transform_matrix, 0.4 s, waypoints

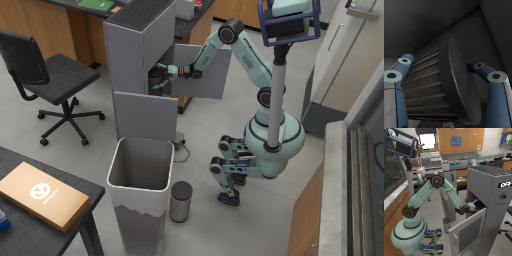R 638 8 821, 92 33 -22, 40 -78 49, 123, tips 0 -80 146, 40 26 147, -69 41 147. Camera 21 1307 1869, 18 -68 -71, -93 -35 10
matrix: 0.012 0.399 0.917 0.638 0.536 -0.777 0.331 0.008 0.844 0.487 -0.223 0.821; gripper: 0.123; thumb: 0.000 -0.080 0.146; index: 0.040 0.026 0.147; middle: -0.069 0.041 0.147

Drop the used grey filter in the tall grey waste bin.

matrix: 0.003 0.396 0.918 0.547 0.543 -0.772 0.331 -0.004 0.840 0.498 -0.217 0.821; gripper: 0.108; thumb: -0.002 -0.049 0.151; index: 0.017 0.015 0.142; middle: -0.029 0.010 0.151
